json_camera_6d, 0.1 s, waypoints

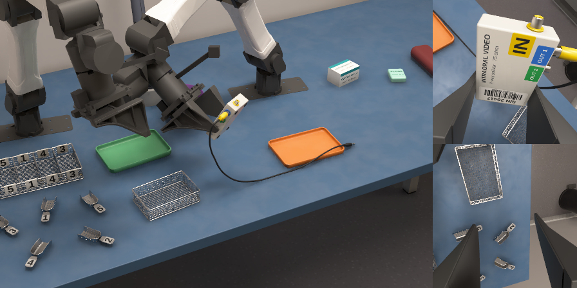R -148 -32 1360, 28 87 40, 53 21 -82, 67. L 9 -47 1463, 65 76 4, -45 42 -78, 60. Camera 1792, -1 -81 -59
{"right": {"position": [-0.148, -0.032, 1.360], "rotation": [0.802, -0.443, 0.401, 0.528, 0.209, -0.824], "gripper": 0.067}, "left": {"position": [0.009, -0.047, 1.463], "rotation": [0.614, -0.488, -0.620, -0.454, 0.424, -0.784], "gripper": 0.060}}

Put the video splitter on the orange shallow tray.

{"right": {"position": [-0.167, -0.027, 1.357], "rotation": [0.802, -0.443, 0.401, 0.528, 0.209, -0.824], "gripper": 0.069}, "left": {"position": [0.030, -0.040, 1.477], "rotation": [0.735, -0.428, -0.526, -0.310, 0.478, -0.822], "gripper": 0.050}}
